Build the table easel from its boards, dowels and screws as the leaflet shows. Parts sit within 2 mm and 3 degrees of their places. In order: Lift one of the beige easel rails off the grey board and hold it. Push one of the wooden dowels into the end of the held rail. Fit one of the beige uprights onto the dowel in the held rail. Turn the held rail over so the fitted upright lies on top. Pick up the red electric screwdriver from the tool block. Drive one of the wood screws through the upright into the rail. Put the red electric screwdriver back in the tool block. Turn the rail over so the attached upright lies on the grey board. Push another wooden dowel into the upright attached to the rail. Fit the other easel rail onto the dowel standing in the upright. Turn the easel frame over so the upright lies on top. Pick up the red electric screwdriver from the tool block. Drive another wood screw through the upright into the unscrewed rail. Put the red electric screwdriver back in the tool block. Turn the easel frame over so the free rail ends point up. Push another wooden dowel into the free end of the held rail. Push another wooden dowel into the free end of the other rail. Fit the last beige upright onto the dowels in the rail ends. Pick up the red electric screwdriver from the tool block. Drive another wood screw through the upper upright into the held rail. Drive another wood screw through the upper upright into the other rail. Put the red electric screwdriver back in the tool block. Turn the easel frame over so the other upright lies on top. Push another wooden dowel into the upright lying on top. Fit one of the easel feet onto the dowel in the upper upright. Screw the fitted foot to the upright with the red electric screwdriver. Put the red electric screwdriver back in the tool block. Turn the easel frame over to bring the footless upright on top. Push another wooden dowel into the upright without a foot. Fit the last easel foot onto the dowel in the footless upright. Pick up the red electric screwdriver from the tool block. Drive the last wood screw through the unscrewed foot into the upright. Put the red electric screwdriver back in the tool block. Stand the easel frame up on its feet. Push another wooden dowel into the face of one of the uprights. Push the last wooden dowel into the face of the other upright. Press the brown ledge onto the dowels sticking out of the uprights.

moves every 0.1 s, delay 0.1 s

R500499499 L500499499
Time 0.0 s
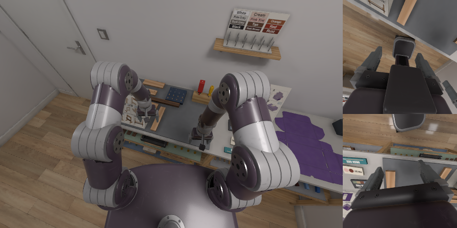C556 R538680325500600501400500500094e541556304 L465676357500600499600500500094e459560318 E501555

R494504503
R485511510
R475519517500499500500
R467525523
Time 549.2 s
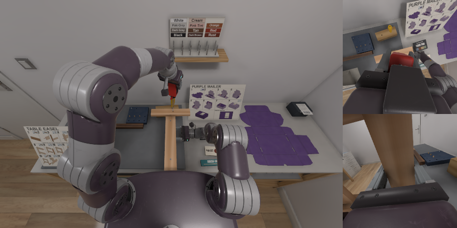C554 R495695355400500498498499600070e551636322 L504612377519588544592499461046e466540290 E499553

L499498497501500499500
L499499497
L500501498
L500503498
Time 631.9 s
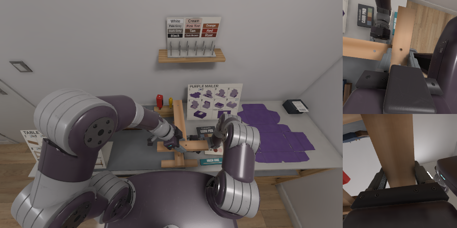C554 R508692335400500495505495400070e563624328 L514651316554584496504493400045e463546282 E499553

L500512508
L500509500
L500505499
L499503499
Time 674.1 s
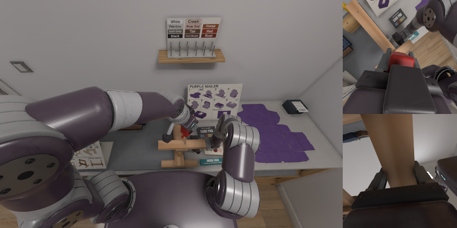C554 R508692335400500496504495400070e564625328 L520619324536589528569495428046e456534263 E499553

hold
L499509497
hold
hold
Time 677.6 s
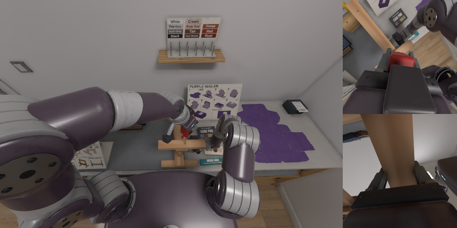C554 R508692335400500496504495400070e564625328 L519620324536589528570495429046e456534264 E499553

L500497499
L499482503499500501500
L496470510500498501500
L489477525501495500500
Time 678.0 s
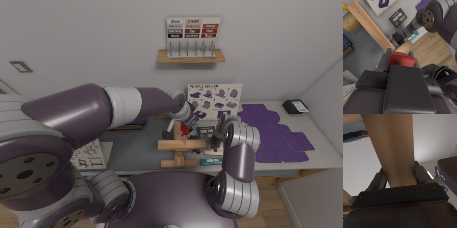C554 R507692335400500496504495400070e563624328 L519613326534590527570495429046e455533263 E499553

L483491539501492500500
L480498546501490500500
L479498548502489501500
L478498548502489501500e509501526
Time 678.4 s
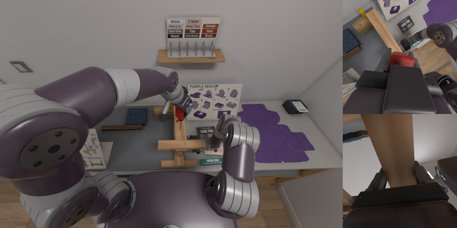C554 R508692335400500496504495400070e564624328 L511611345530590532579495439046e459534271 E499553

L478498546502490500500
L478501547502490500500
L478505547502489501500
L480511544502489501500
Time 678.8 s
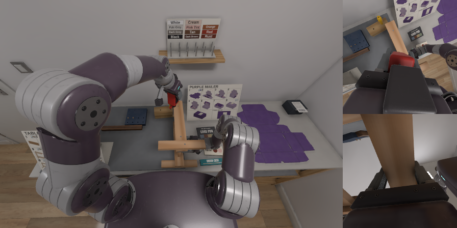C554 R508693335400500496504495400070e564625327 L502613366524590537587497451046e462538284 E499553

L481517543502489500500
L481524541502490500500
L483528537502490501500
L483532535502489501500
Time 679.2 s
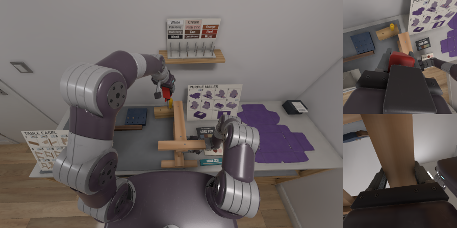C554 R508693335400500496504495400070e564625327 L494624385517589541594498465046e464545299 E499553

L484534533502489500500
L484534533502490500500
L485534532502490500500
L485534532502490500500
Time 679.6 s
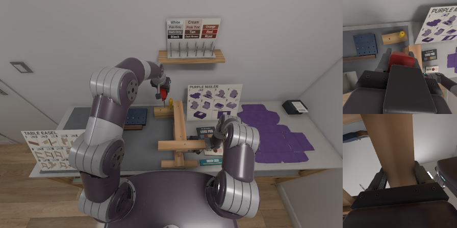C554 R508693335400500496504495400070e564625327 L487640400510589545598499481046e465557313 E499553

L485534532502490501500
L484535533501490501500
L484534533502490500500
L485534531502490500500
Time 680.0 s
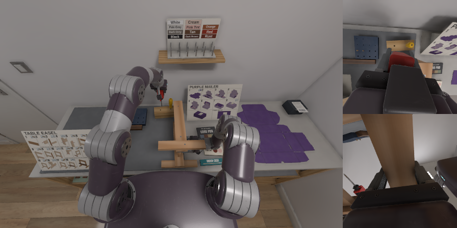C554 R508693335400500496504495400070e564625327 L480656414502588547600500495046e465574326 E499553

L488533526502491500500
L492526516
L497518505
L500509499
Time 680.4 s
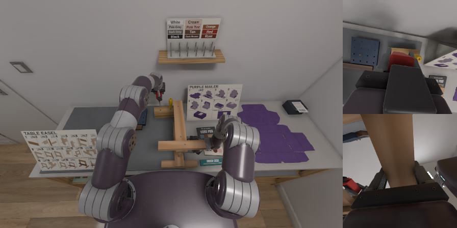C554 R508693334400500496504495400070e564625327 L476669422498588548600500503046e465588332 E499553

L501503498
L500500498500499500500
hold
hold
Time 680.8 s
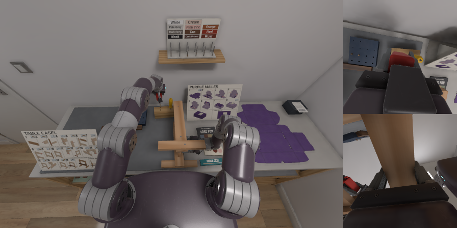C554 R508693335400500496504495400070e564625327 L477670422498588548600500504046e465589332 E499553

hold
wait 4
L499501498
L499504498
L499507498
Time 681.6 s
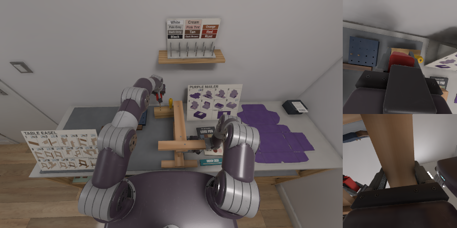C554 R508693335400500496504495400070e564625327 L476672422498588548600500504046e465590332 E499553

L499508498501501500500
L499508498
L499508497
L500511498
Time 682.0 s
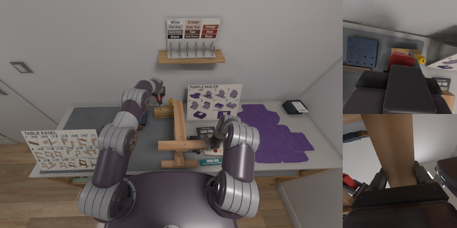C554 R508693335400500496504495400070e564625327 L476676422498587548600500503046e465592333 E499553

L500516499
L500521499
L499524499
L499521499
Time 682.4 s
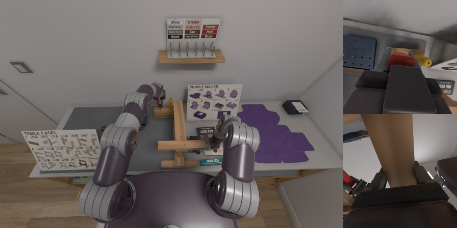C554 R508693335400500496504495400070e564625327 L476686422498588548600500503046e466600334 E499553

L499515499
L500508499
L500502499
L499499499
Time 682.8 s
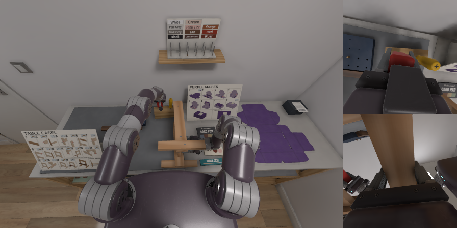C554 R508693335400500496504495400070e564625327 L476691422498588548600500503046e466604335 E499553

hold
hold
hold
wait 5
L500499499501500500526
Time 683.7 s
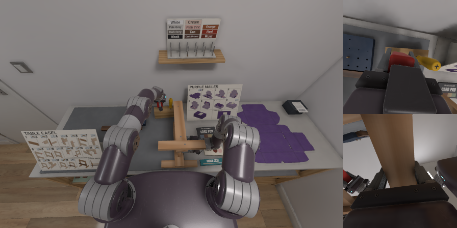C554 R508693335400500496504495400070e564625327 L476691422498588548600500503046e466604335 E499553

hold
hold
hold
L499495495
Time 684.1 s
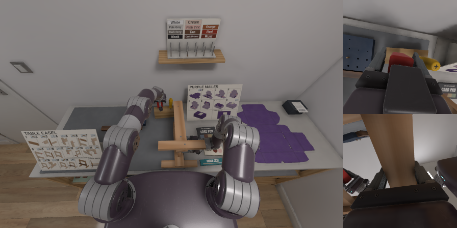C554 R508693335400500496504495400070e564625327 L476691422498587549600500503072e466604335 E499553

L499484490
L500473484
L500464478
L494461479499500500500
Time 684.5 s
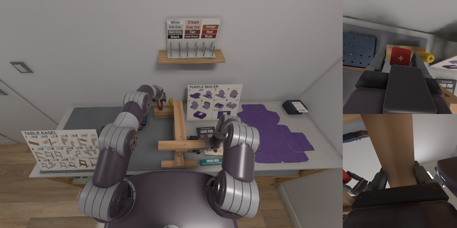C554 R508693335400500496504495400070e564625327 L477681416498587549600500503072e466590331 E499553

L481464486498500500500
L467473494497499500500
L458485500496499500500
L455499504496500500500
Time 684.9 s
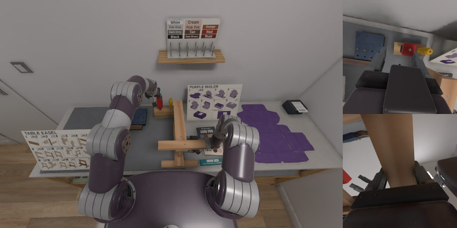C554 R508693335400500496504495400070e564625327 L464669413498589546600500504072e459579328 E499553

L457514505497500500500
L463526504497500500500
L468533503497500501500
L472538502497500501500
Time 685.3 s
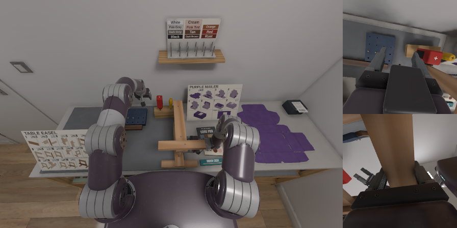C554 R508693335400500496504495400070e564625327 L448679415499591541600500503072e450588332 E499553

L474540502498500500500
L478537501498500500500
L483530500
L488520501500499500500
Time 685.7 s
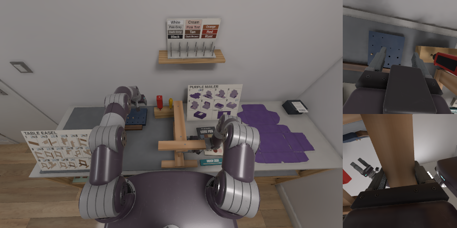C554 R508693335400500496504495400070e564625327 L438696416499593538600500503072e444604336 E499553

L494511500500499500500
L497504499
hold
hold
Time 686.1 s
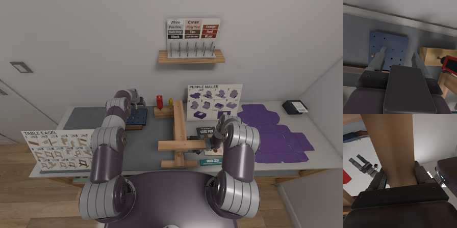C554 R508693335400500496504495400070e564625327 L436699417499593538600500504072e443608336 E499553

R499499499
R499499501 B498500500
R499499505 B495500500
R499499508 L500499498 B491500500
R499499509 B490501500
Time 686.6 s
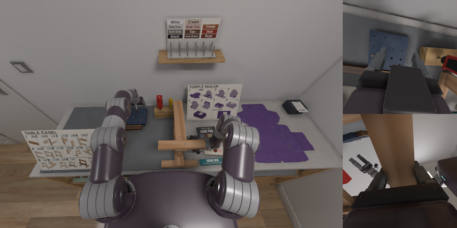C554 R508693336400500496504495400070e563625327 L436699417498593538600500504072e443608335 E499553

R500499508 B490501500
R499499505 B493500500
B496500500
R501499499 B499501500
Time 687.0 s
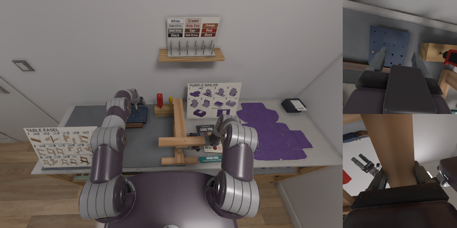C554 R508693340400500496504495400070e563626328 L436699417498593538600500504072e443608336 E499553

R504499497 B501504500
R508499496 B502508500
R510499496 B503510500
R512499495 B503512501
